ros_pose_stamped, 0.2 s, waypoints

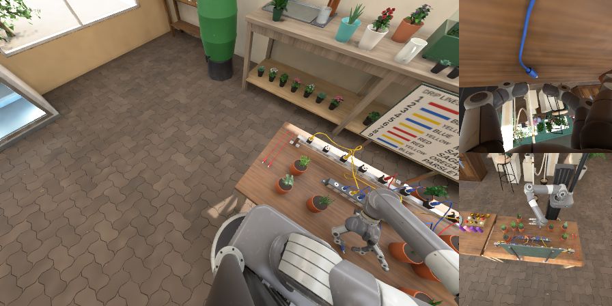R 273 -265 41, -56 -22 -80, 13 -98 17, 25, tips 0 -25 158, 30 124 157, 0 23 160, -30 124 157. Base. Head 35 61. Camera -6 194 857, 40 28 -87, 57 -82 0
pose: {position: {x: 0.2731, y: -0.2647, z: 0.0406}, orientation: {x: 0.949, y: 0.034, z: -0.298, w: 0.103}}
gripper: {position: 0.0246}
thumb: {thumb_x: 0.0000, thumb_y: -0.0250, thumb_z: 0.1580}
index: {index_x: 0.0303, index_y: 0.1244, index_z: 0.1572}
middle: {middle_x: 0.0000, middle_y: 0.0229, middle_z: 0.1599}
ring: {ring_x: -0.0303, ring_y: 0.1242, ring_z: 0.1569}
base: {forward: 0.0000, left: 0.0000, turn_left: 0.000}
head: {pan: 0.612, tilt: 1.061}

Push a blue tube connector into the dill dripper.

pose: {position: {x: 0.2737, y: -0.2631, z: 0.0345}, orientation: {x: 0.944, y: 0.109, z: -0.285, w: 0.122}}
gripper: {position: 0.0244}
thumb: {thumb_x: 0.0000, thumb_y: -0.0248, thumb_z: 0.1578}
index: {index_x: 0.0303, index_y: 0.1249, index_z: 0.1572}
middle: {middle_x: 0.0000, middle_y: 0.0233, middle_z: 0.1599}
ring: {ring_x: -0.0303, ring_y: 0.1245, ring_z: 0.1567}
